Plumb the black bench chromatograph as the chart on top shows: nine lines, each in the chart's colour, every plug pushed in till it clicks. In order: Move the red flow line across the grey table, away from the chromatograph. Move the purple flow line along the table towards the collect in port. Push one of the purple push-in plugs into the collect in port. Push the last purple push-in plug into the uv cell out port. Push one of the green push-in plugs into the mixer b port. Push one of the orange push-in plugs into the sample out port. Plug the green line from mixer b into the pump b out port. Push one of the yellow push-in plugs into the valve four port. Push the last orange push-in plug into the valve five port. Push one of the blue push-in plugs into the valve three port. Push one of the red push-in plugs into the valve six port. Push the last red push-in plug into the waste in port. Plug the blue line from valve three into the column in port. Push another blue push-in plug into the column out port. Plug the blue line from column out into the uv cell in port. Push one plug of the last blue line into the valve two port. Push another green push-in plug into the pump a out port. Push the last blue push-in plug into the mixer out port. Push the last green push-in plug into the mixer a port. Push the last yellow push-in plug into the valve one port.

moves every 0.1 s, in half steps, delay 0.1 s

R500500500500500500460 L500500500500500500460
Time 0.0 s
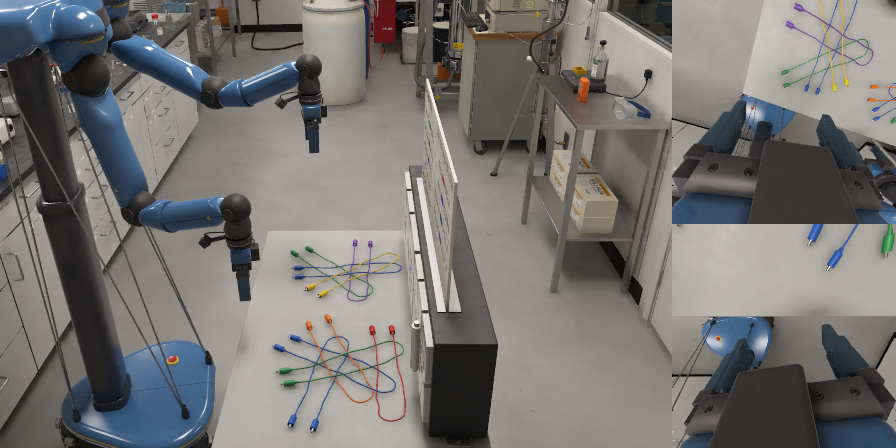C529 R435740599500600500515500401094e365697633 L479683697500600500515500401094e407648722

R507500496499502498460 L499504506496504495460
R517500489498506494460 L497510513493508488460
R529498481498508491500 L489518530489516480460
R541498474497512487460 L475526549487524475460
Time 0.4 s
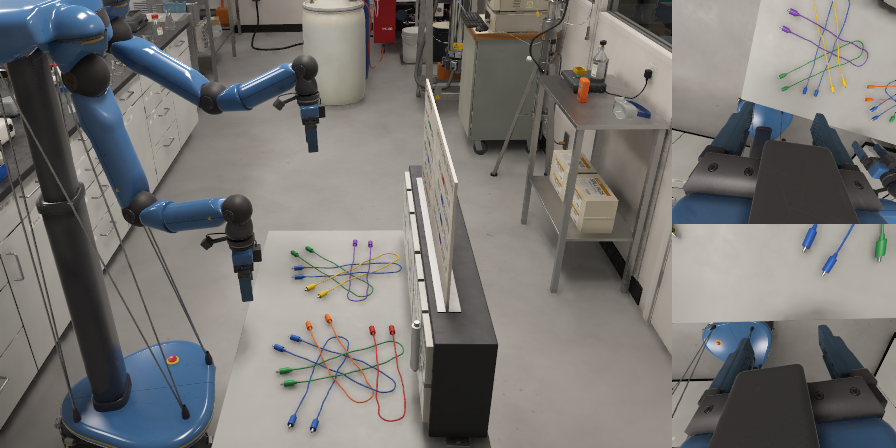C529 R438741597503600499512499401078e366697632 L478684699506600496510495401070e405653724

R544498472496514485460 L464530563486528470465
R535498476497512490471 L447534580490532469500
R524498482498508491500 L433536594493534469500
R512498490 L423538602498530473500
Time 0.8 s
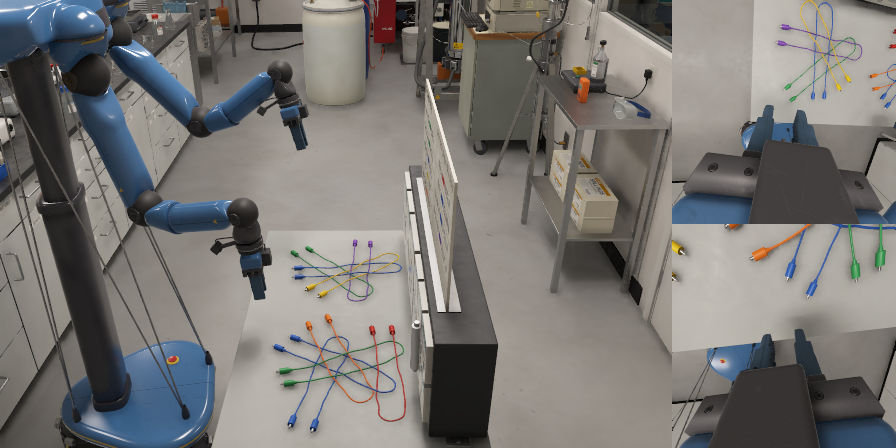C529 R447741591511599496502496400028e370696630 L468691715527595483485487402028e390676736

L418538609501526476500
L416538608503522482500
L416540608505516488500
L416542606505510491500
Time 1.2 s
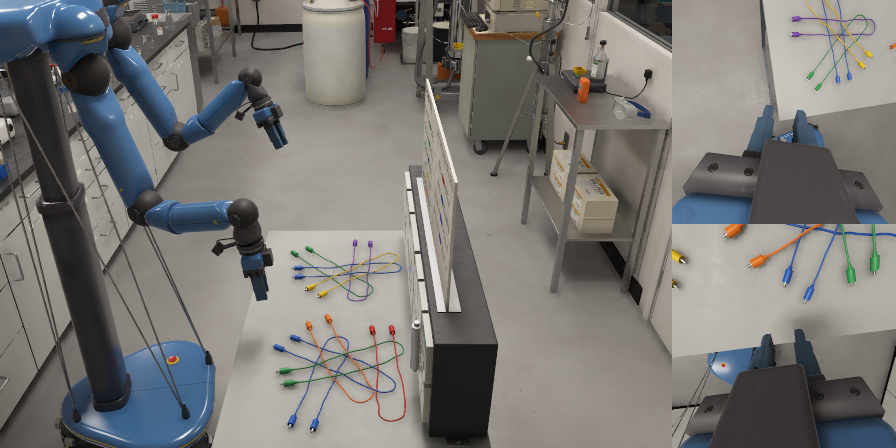C529 R448740591513599496502496400028e370695629 L448700742540589478464493407028e360695751

L416542606505506493500
L416542608505502496500
L414542610503498497500
L415542611503494497500
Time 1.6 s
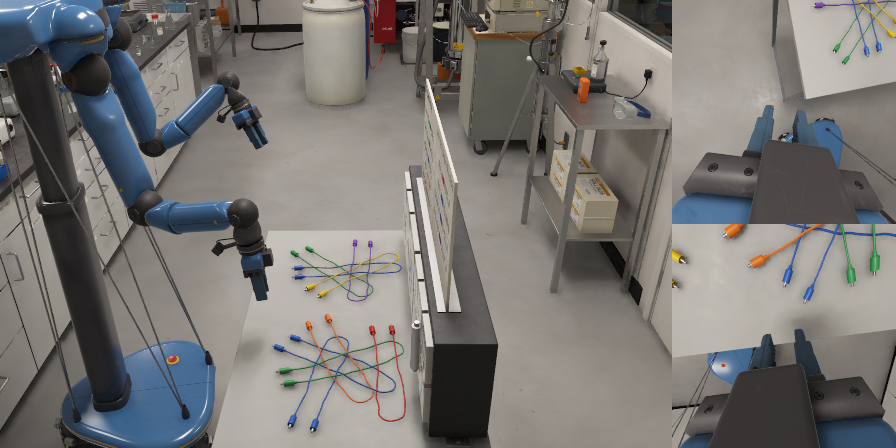C529 R448740590513599496502496400028e370695629 L431708762543588479461497408028e344699754

L418542611503490497500
L423540608502488499500
L431536598502488499500
L450528575502490499500
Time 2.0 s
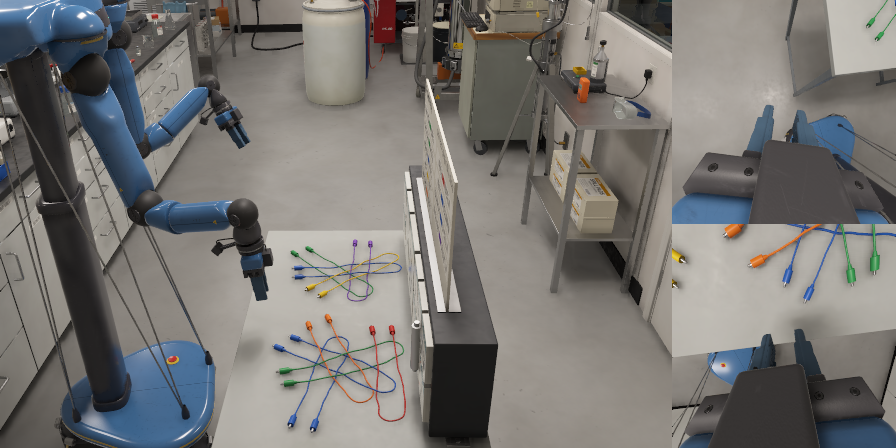C529 R448740590513599496502496400028e370695629 L411718788547587483468499405028e329700750

L470518548503492500500
L486510524
L495504507
hold
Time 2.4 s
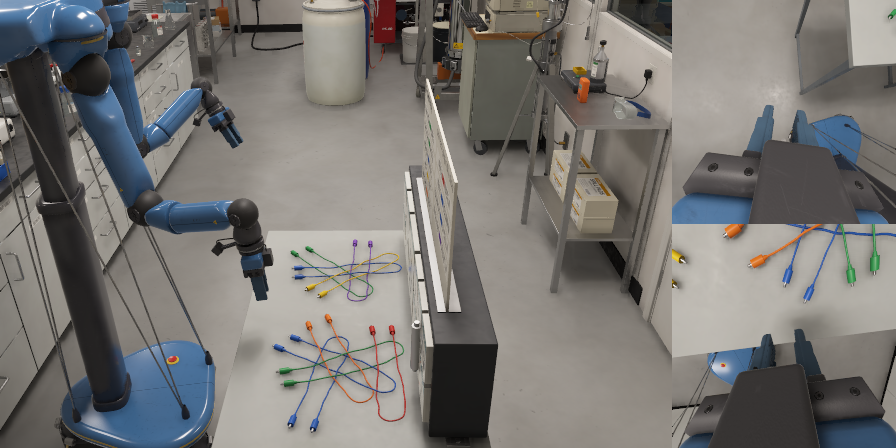C529 R448740591513599496502496400028e370695629 L407720795548587486471500404028e329700749

hold
hold
B503497500
B509491499
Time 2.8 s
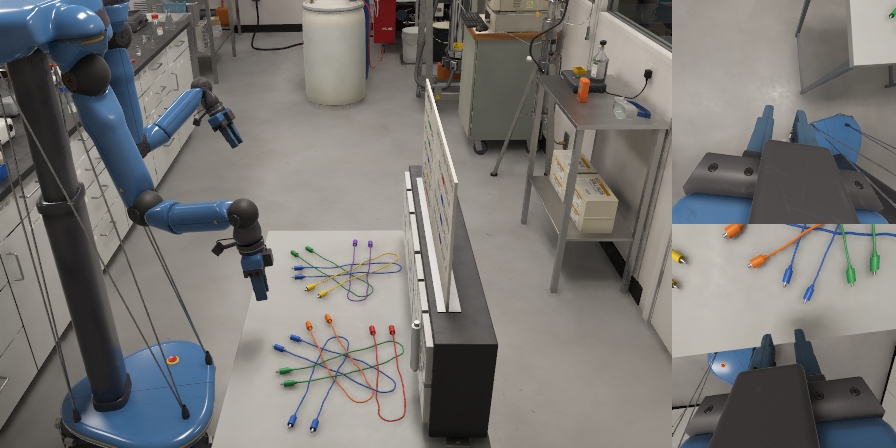C529 R448740590513599496502496400028e370695629 L407720795548587486471500404028e329700749

B515484497
B520479497
L508500494 B525474496
L505500496500500500500 B529469495
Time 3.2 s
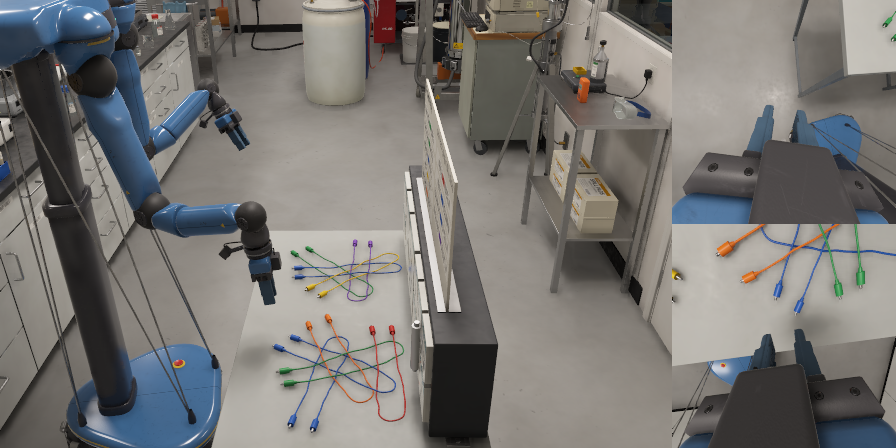C529 R455740583513599496501496400028e377696624 L416720788548587486471500404028e336700744

B532465495
B534463495
B535462495
B536462495
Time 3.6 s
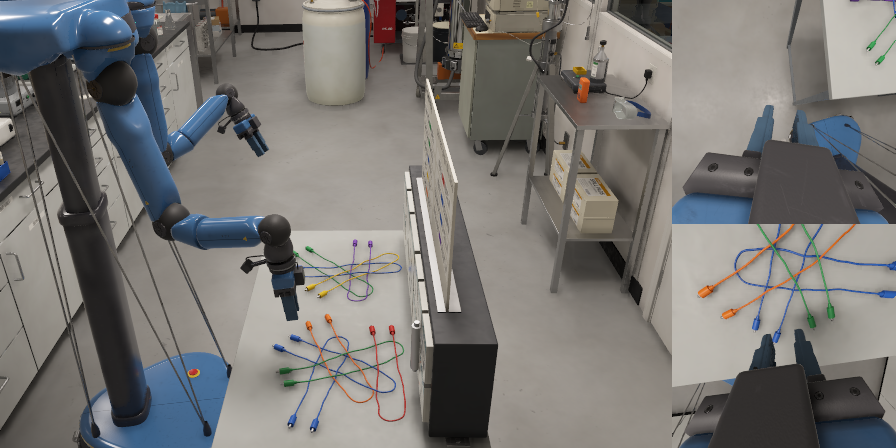C529 R470740567513599496499496400028e392695610 L434720773548587485469500405028e353700731

B536462494
B534464494
B531466495
B528470496
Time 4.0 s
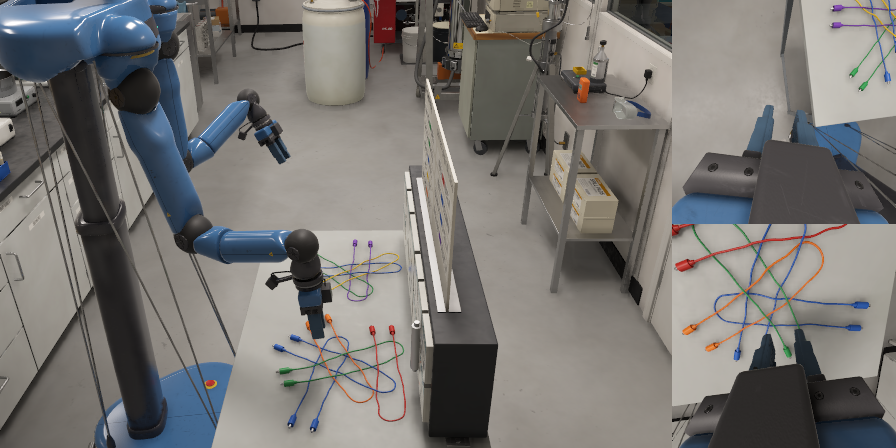C529 R487741550512599496498496400028e409695594 L454720756547587484467500405028e372700716

B524475497
B518481497
B513486498
B507492499
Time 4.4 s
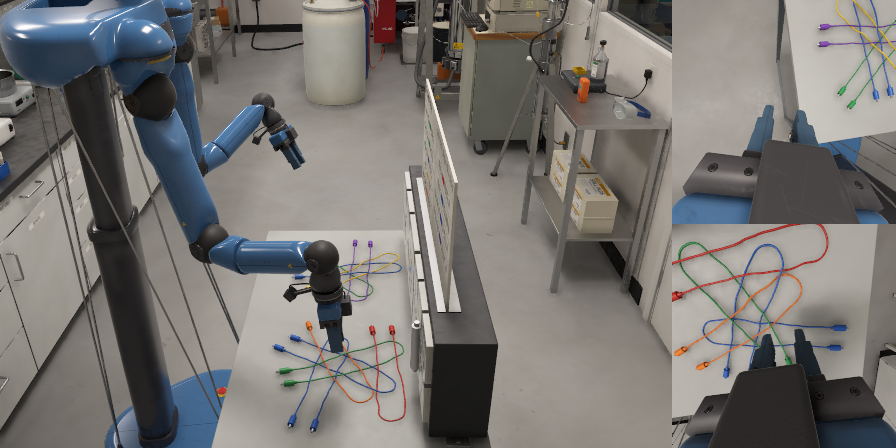C529 R496741539512599496496496400028e420695583 L466720746547587484466500406028e384700705

R495496504
hold
hold
hold
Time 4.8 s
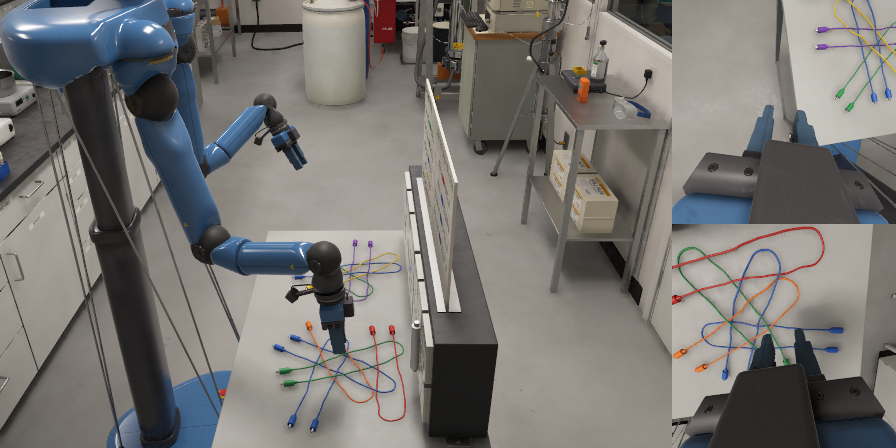C529 R497740539512599495496496400028e422696581 L467720745547587483466500406028e386700703

hold
hold
R512504490499504496488
R522508479498510491500
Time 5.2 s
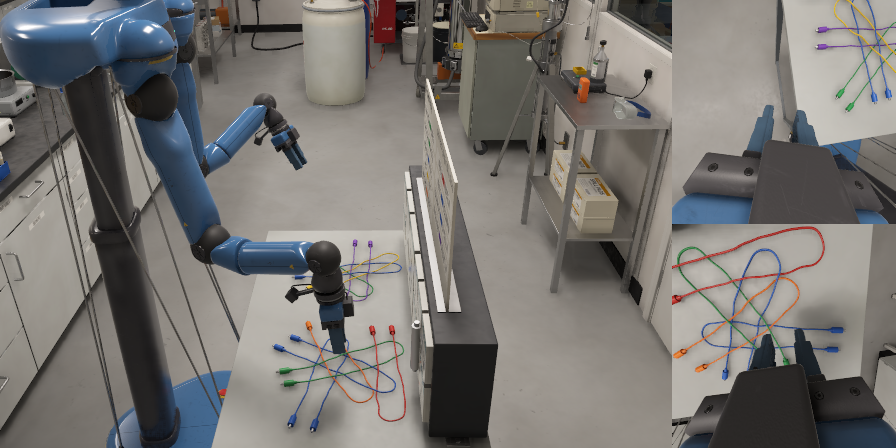C529 R497741538513599495496496400028e421696581 L467720745547587483466500406028e386700703

R541516461496518483500
R562522444494526474500
R580532424493534467500
R587542413492538462500
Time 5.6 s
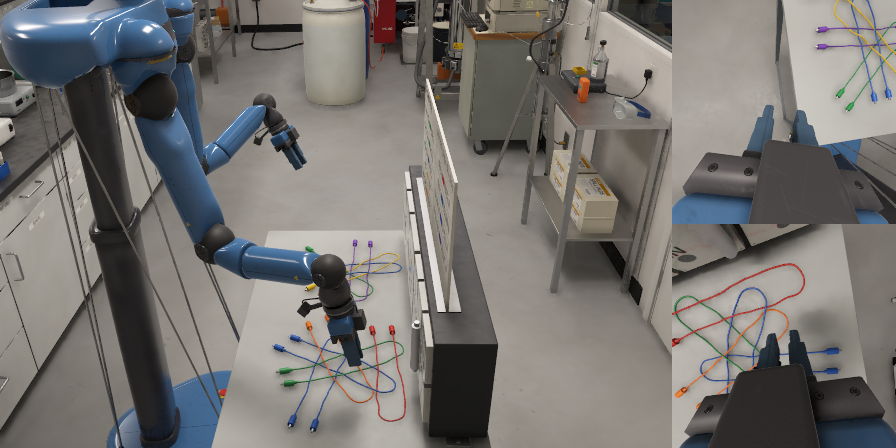C529 R508745528526596489479495402016e425694578 L466720745547586483466500406028e386700703

R574550423495534465500
R554554440497528471500
R530548465499518483500
R510534487499508493500
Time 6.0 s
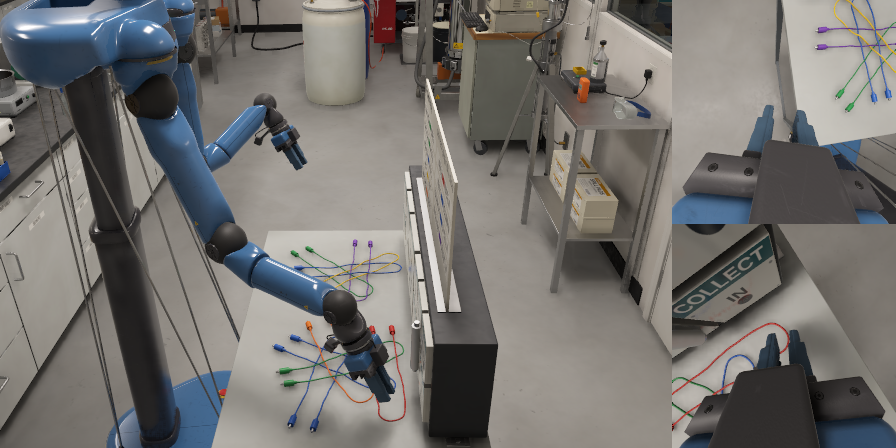C529 R523757513543588478456500410016e433689571 L467720745547587483466500406028e386700703

R500518497
hold
hold
hold
R500514500
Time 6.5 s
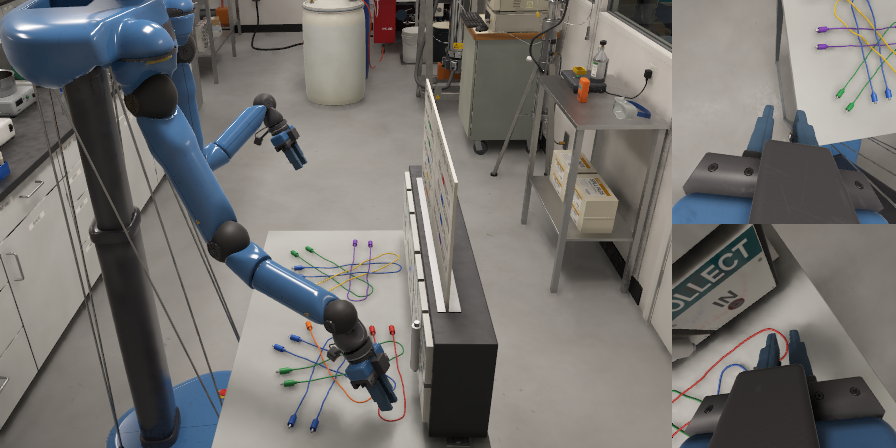C529 R524760512544587477454500411016e434688570 L467720745547587483466500406028e386700703

R501530502
R501538502499500498500
R500538500
R500530500
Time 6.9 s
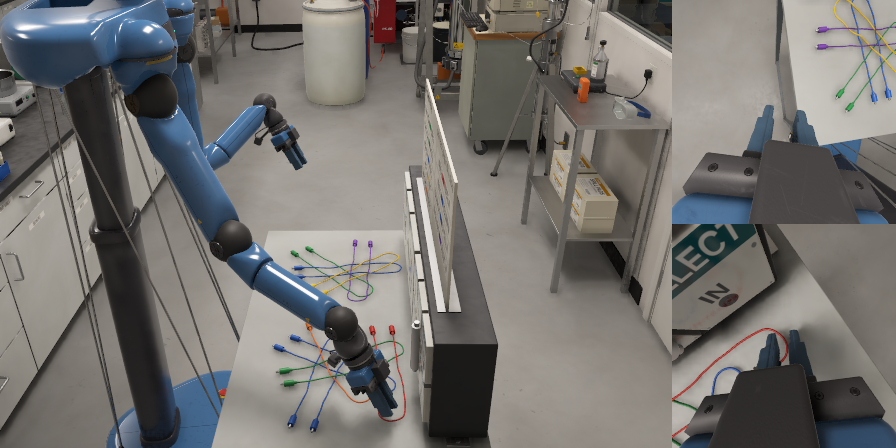C529 R524766512545587477454500411016e436686568 L467720745547587483466500406028e386700703

R498522501500500500484
R498512501
hold
hold
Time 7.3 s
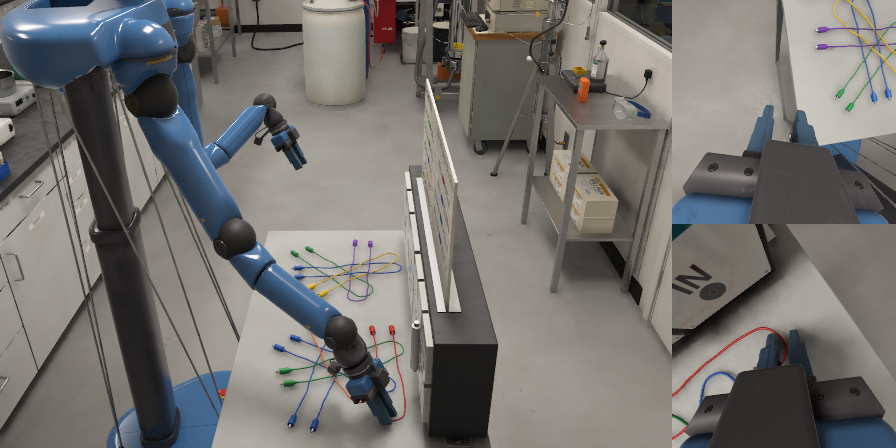C529 R524771512545586477454500411016e439684567 L467720745547587483466500406028e386700703

hold
hold
R500498500501500502500
R498486501505502506500
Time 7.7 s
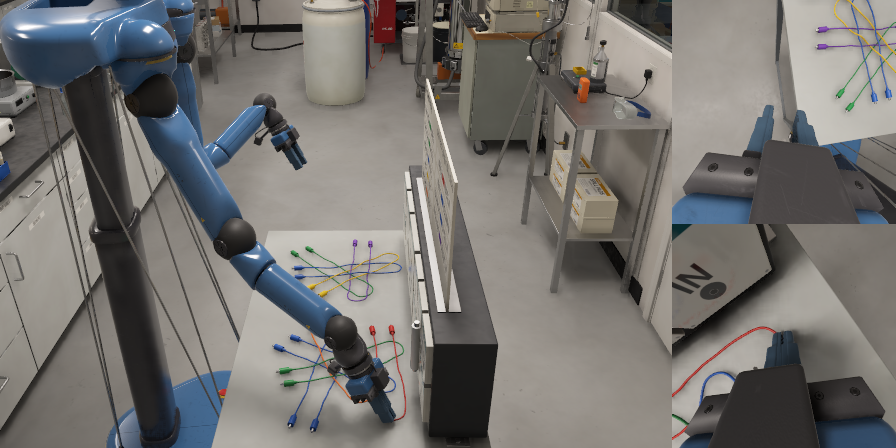C529 R524771513545586477454500411002e439684567 L467720745547587483466500406028e386700703

R497468505510502512500
R493438516516504523500
R489410527521506532500
R484388534517508530500
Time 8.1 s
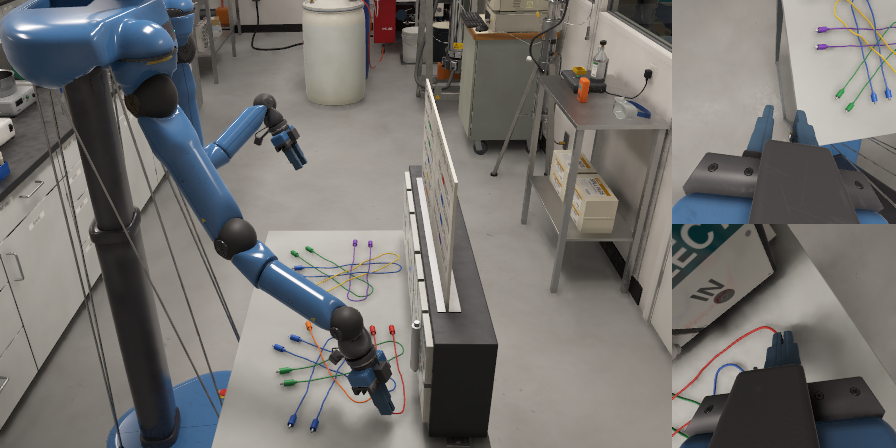C529 R523764514535592483452502412002e439684567 L467720745547587483466500406028e386700703

R482376535511508522500
R483372530506508513500
R482368522502510506500
R483366514502512499500
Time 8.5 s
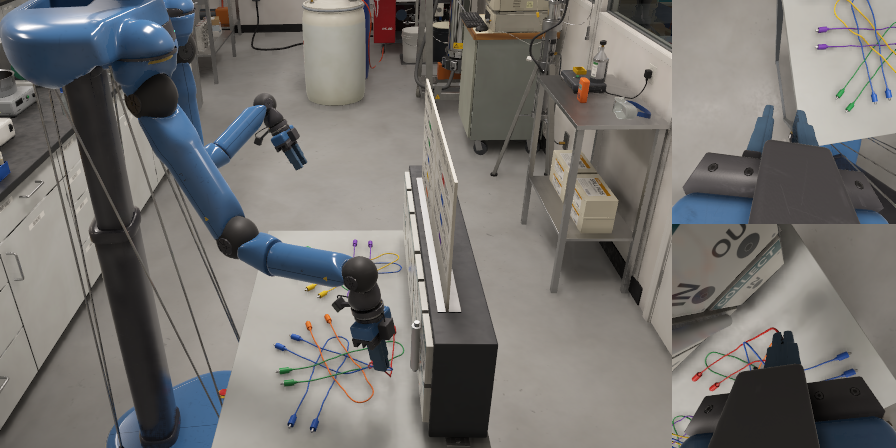C529 R519737521519598489447501415001e440685569 L467720745547587483466500406028e386700703

R486366509499512493500
R487368506492512481500
R481370502485514469500
R456380497482516463500
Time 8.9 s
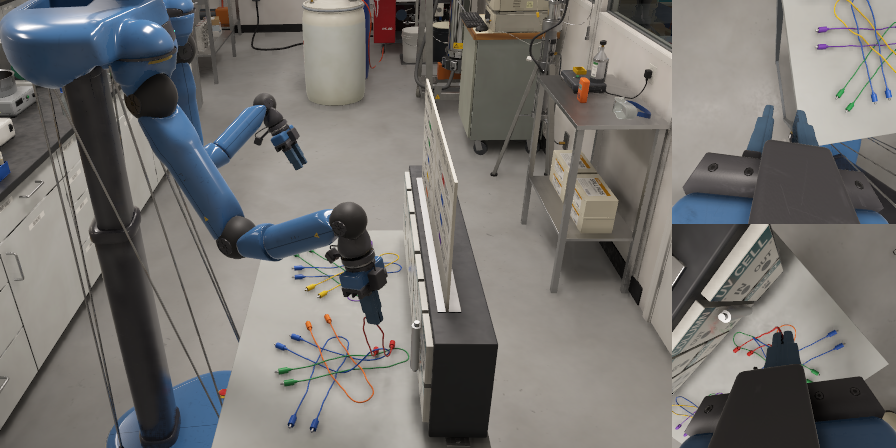C529 R516708524525596485439503420001e439685570 L467720745547587483466500406028e386700703

R427400493484520464500
R396440484487526472500
R377478477492532478500
R368496474497534484500
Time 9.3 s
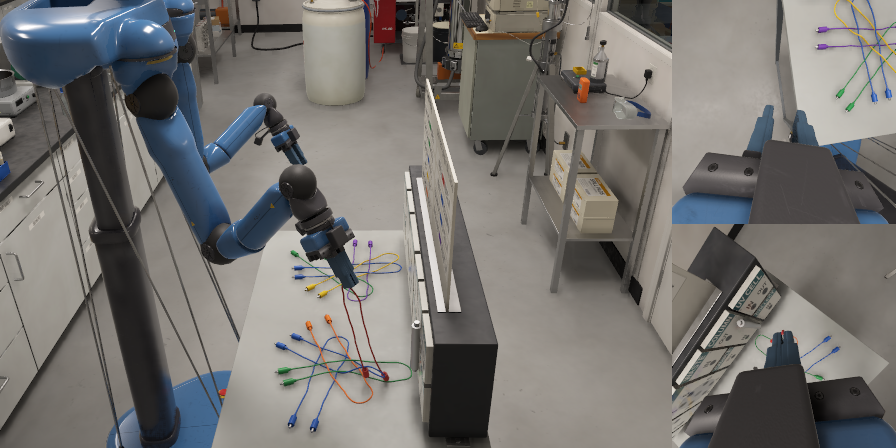C529 R501687522544584468429511430001e427692574 L467720745547587483466500406028e386700703

R366504476500536490500
R367516480503538495500
R372534489510538500500
R401568512519530508500
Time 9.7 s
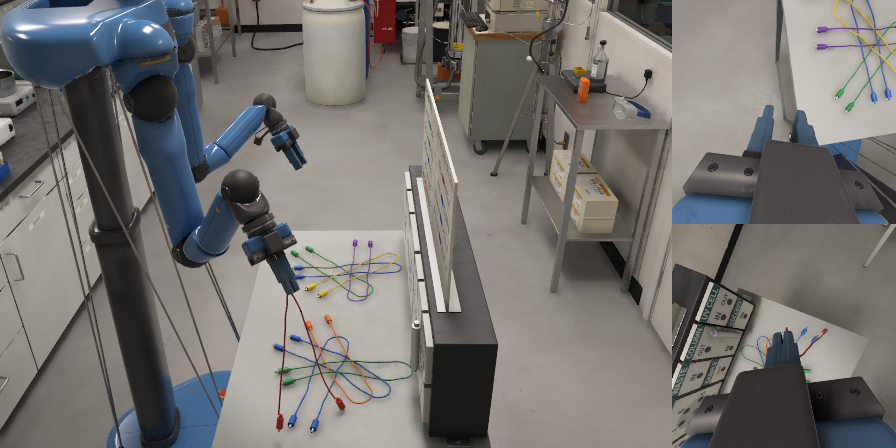C529 R471688517542580457415518451001e409698583 L467720745547587483466500406028e386700703

R432602537526520515500
R452618555529512520500
R464620566532508520500
R469620569535506523500
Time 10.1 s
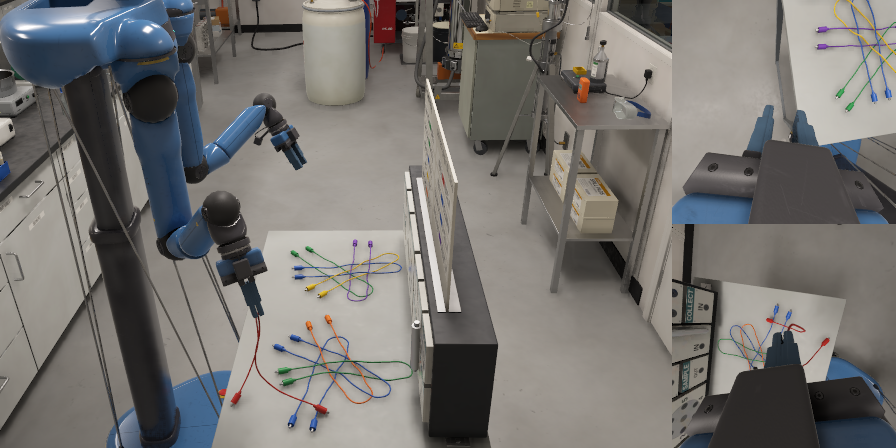C529 R454708524527590466406517469001e397700595 L467720745547587483466500406028e386700703

R472618570537504526500
R473614574537502529500
R475610583535498530500
R477600592533492530500
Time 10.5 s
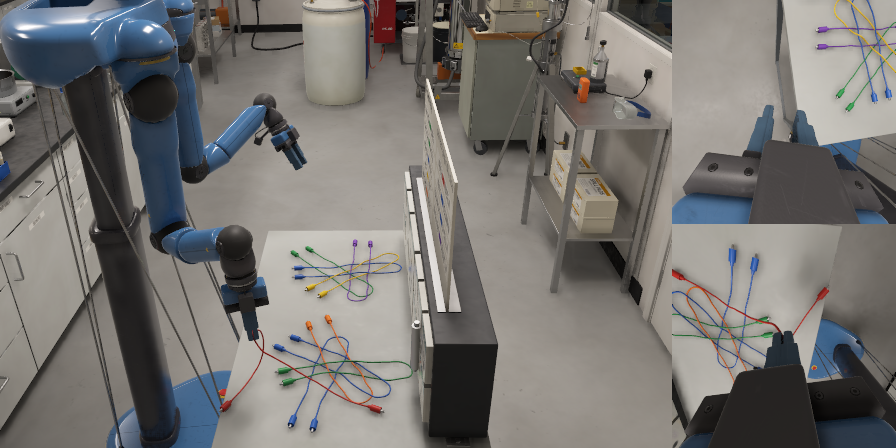C529 R448735540507599491403504476001e392700601 L467720745547587483466500406028e386700703

R480590599528486531500
R484576609521478529500
R489560615516468523500
R494538619510456515500
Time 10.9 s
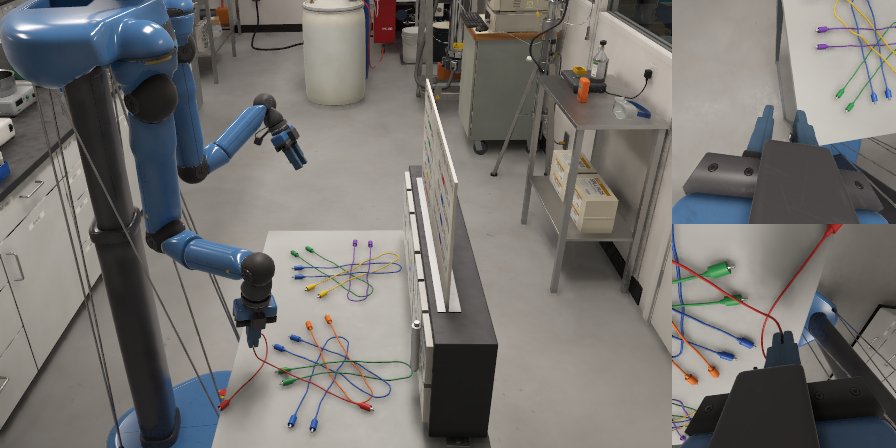C529 R443755562482598511407487465001e388700602 L467720745547587483466500406028e386700703

R500520619502448506500
R503506614497446490500
R505500610498446476500
R507498609502444467500
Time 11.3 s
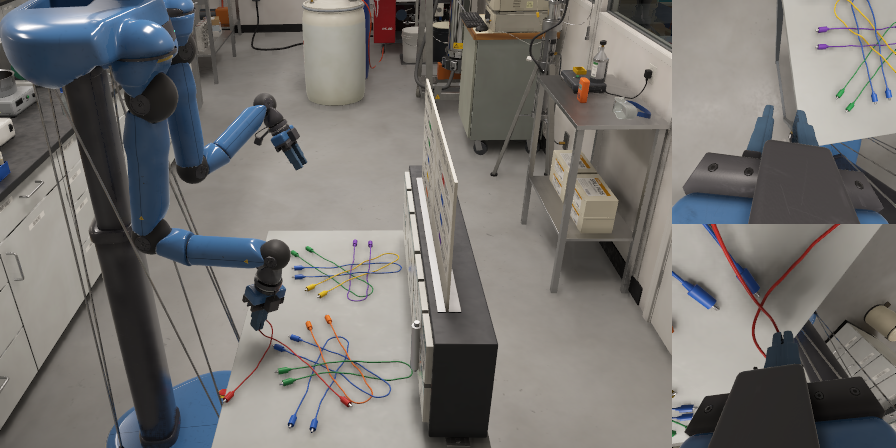C529 R442761588474596503428482433001e379699599 L467720745547587483466500406028e386700703

R508498613505442465500
R508498620509444470500
R510498629509446482500
R510498635505450493500
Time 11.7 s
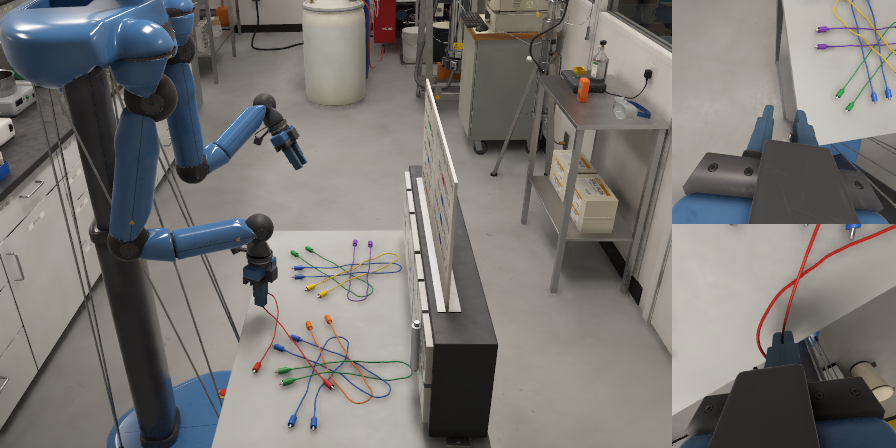C529 R443761613497600497460496408001e371696586 L466720745547587483466500406028e386700703

R509498637504458499500
R511502639504466499500
R509512637503474500500
R510524632503480500500
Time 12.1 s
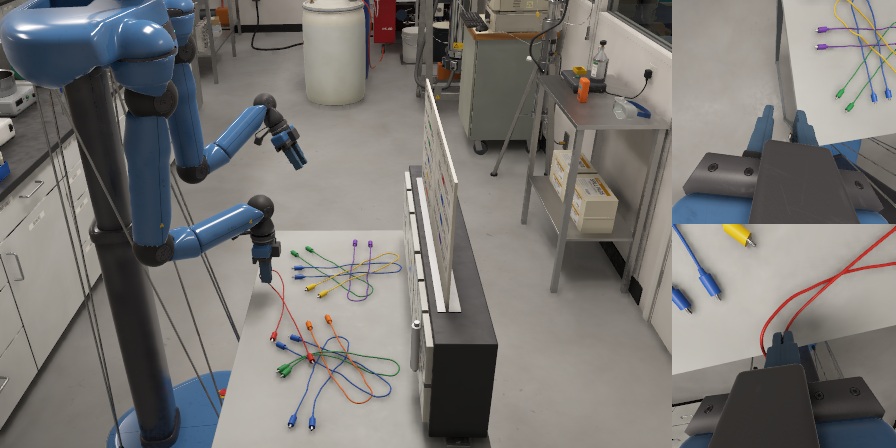C529 R444762642500600498492498400001e388699587 L467720745547587483466500406028e386700703

R511538623504486499500
R508540605504490499500
R507528575503494500500
R507516546
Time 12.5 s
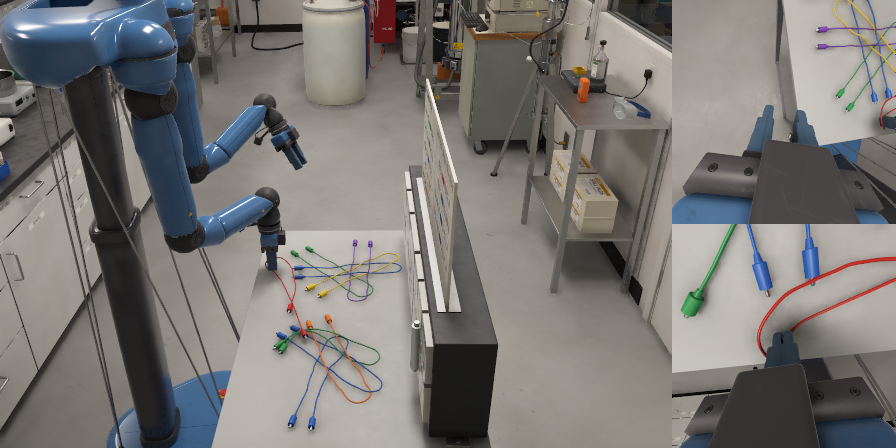C529 R446771668500600498504498400001e402700604 L467720745547587483466500406028e386700703

R504506520
hold
hold
hold
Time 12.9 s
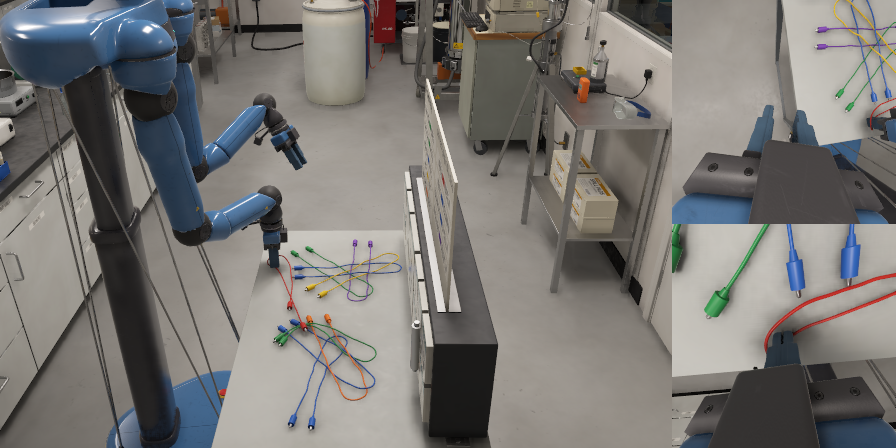C529 R446772674500600499505499400001e404699608 L467720745547587483466500406028e386700703

hold
R501484504503502500500
R501462507505506503500
R500428510512520508500
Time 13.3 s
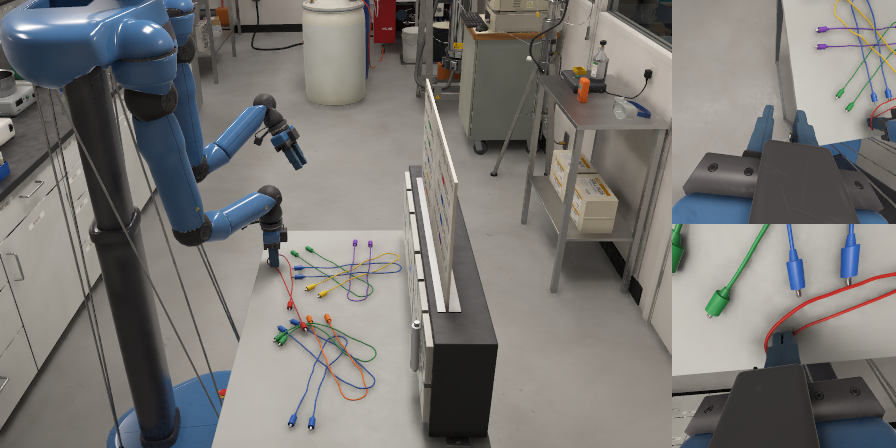C529 R446771674500600499504499400001e404699608 L467720745547587483466500406028e386700703

R500402513517536514500
R499388514520552525500
R497386521523564531500
R491402549522566536500
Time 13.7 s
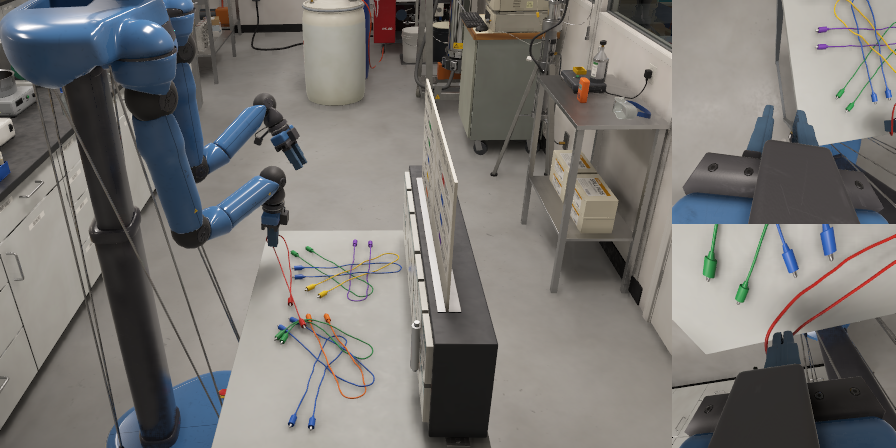C529 R446751677490599512478510403001e404699606 L467720745547587483466500406028e386700703

R485428577519560539500
R483480592511544530500
R481536593505526519500
R485578567505512509500
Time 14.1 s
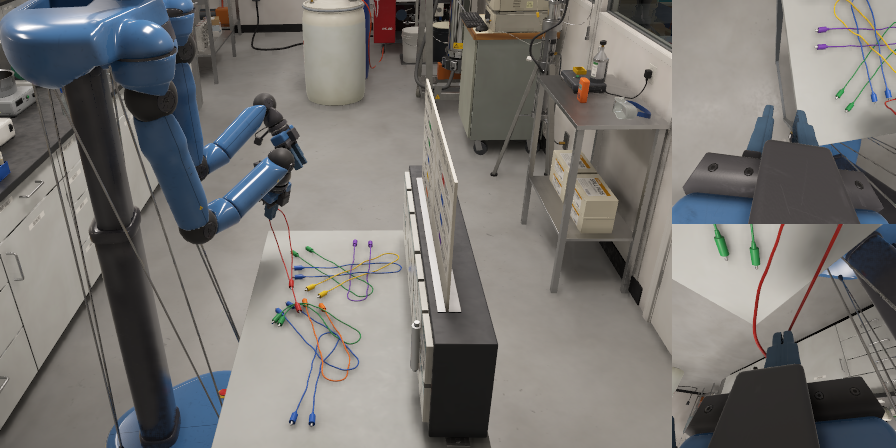C529 R443737692475591532436510423001e409698611 L467720745547587483466500406028e386700703

R492602535
R496612517
R499608508
R501584504
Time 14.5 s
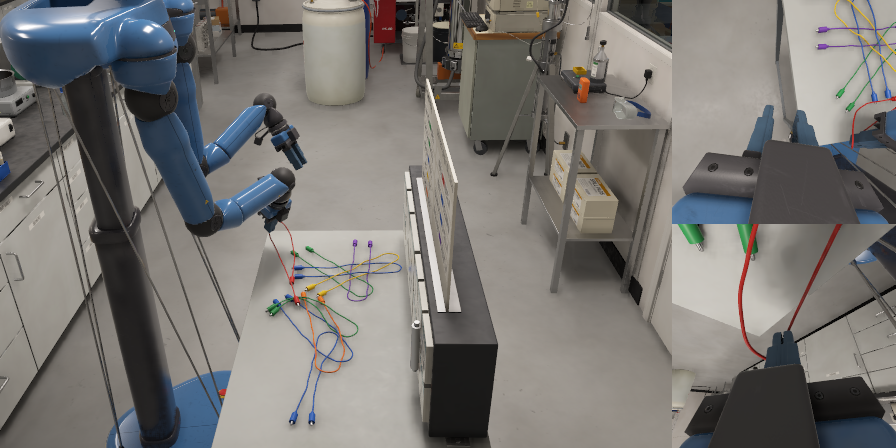C529 R440758702473590535432508427001e411697616 L467720745547587483466500406028e386700703

R501554502
R501526502
R500508500
hold
